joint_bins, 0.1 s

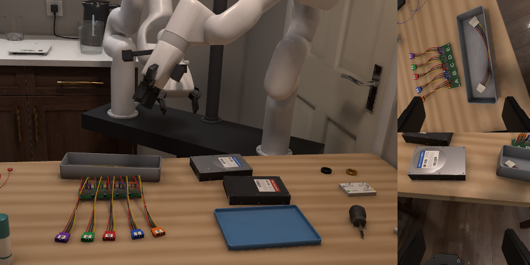R joints 151 13 -88 149 18 -14 4, 348 107 112, 52 51 -68, 70 -71 0, 89. L joints -98 13 121 129 -26 26 -32, 566 128 195, 51 -19 -84, -83 -34 -43, 89. Camera 1440 737 530, -83 -43 -36, -48 88 6

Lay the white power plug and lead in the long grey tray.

128 128 128 128 128 128 128 255 128 128 129 128 127 128 129 255
